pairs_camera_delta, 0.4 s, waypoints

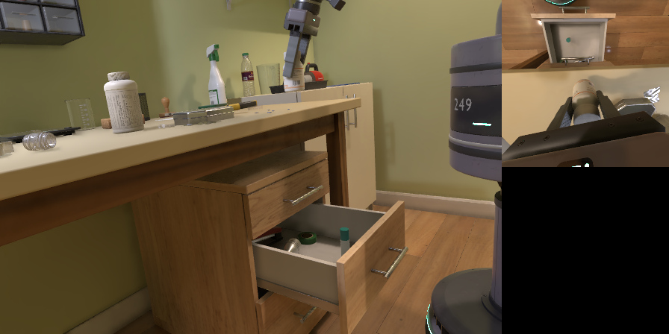R 108 -245 876, -18 92 36, -46 24 -85, 50. Camera 504, -11 -97 -21

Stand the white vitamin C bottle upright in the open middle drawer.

position x=+67 y=+40 z=-55 rotation rx=-1.1 ry=-3.3 rz=-1.5 grip=-6
